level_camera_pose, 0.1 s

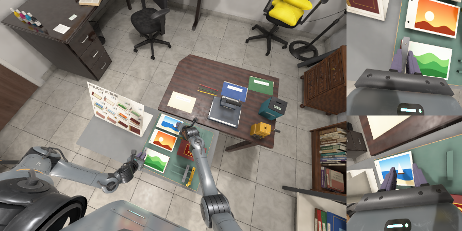R 53 910 275, -24 84 49, 83 43 -34, 44. L -205 915 72, 21 83 52, 93 0 -37, 17. Base. Camera 979, 0 93 36, 100 0 0
R513727319476584549583543466044 L449729268521583552593500463017 B500500500

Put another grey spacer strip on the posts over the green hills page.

L448730268521583552593500463000
